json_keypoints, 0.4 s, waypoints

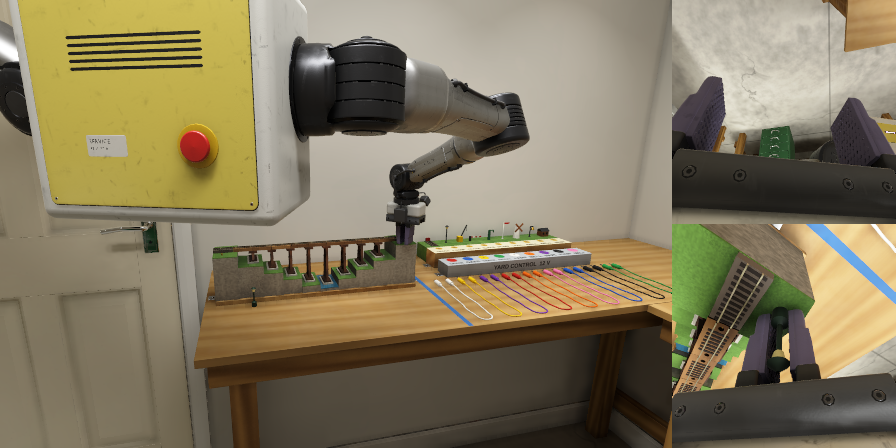R 586 -300 142, 1 0 -100, -38 -92 0, 12. L 302 410 603, 0 0 -100, 0 -100 0, 94. Base. Camera -502 -285 444, 96 16 -24, 16 -99 0
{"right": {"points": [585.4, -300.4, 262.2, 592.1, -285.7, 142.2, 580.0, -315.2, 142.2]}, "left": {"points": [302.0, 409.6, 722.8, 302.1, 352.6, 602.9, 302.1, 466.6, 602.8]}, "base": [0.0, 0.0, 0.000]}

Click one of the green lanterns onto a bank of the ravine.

{"right": {"points": [584.9, -300.3, 262.2, 594.9, -278.8, 142.2, 577.1, -322.2, 142.1]}, "left": {"points": [302.1, 409.5, 722.3, 302.2, 352.6, 602.3, 302.2, 466.6, 602.3]}, "base": [0.0, 0.1, 0.000]}
